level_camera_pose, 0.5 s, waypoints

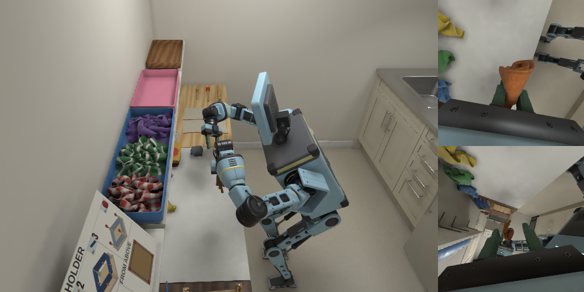R -14 1075 1346, 9 50 -86, 82 45 35, 48. L 35 1078 1086, 0 100 0, 100 0 4, 19. Base. Camera 1348, 1 62 78, 100 -2 0
R497769587509550414582545535048 L509770522500600500600500504019 B500500500

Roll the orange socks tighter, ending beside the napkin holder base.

R494774582509568427563553557056 L512775509502600500600498505019
